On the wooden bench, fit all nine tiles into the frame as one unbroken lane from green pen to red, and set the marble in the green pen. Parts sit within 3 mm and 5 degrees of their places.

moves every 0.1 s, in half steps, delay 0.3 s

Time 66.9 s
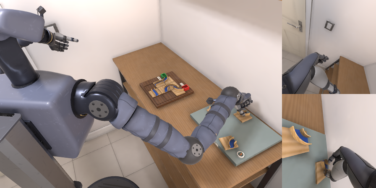C542 R605692412544588481540500592009t515528624i515561626m506544570r490540562l479539555e524653339 L397605475566556550574467441096t515512623i521394624m504394625r487393622l472396602e312595450

R493464502500498500500m500500497r500501497l500500498
R472450513500484500500
R445446527500468500500t502515496i501486495m500500497r499501498l500501498
R424458537500458500500
R409476544500454500500
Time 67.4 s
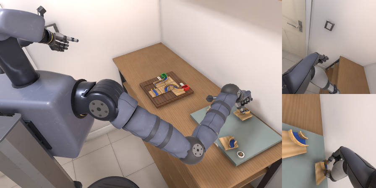C542 R602685413545588483535500594009t515528624i517560626m506544566r491541558l479540553e525651337 L398605475565557550574467441096t515512623i521394624m504394625r487393622l472396602e312595450

R405490547500452500500m500501498r500501499l500501499
R402496548499450502500
R402498548499450502500
R402500548501450502500
R402500548501450502500
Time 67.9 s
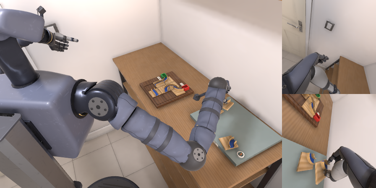C542 R578679426548587503492501600010t515528624i515560626m506545563r490542556l478541551e524649331 L397605475566557550574467441096t515512623i521394624m504394625r487393622l472396602e312595450

R404500549500450500500
R404500551500450500500
R404500551501450502500
R404500549501450502500
R404500549500450500500e512498547
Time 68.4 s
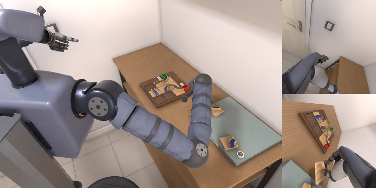C542 R551679440542588525448501585010t515528624i515560626m506545562r490542556l478541551e527646334 L397604475566556550574467441096t515512623i521394624m504394625r487393622l472396602e312595450

R405502551500450500500
R408508550501452502500
R420516543501458502500
R437520533502466501500
R464522519500478500500
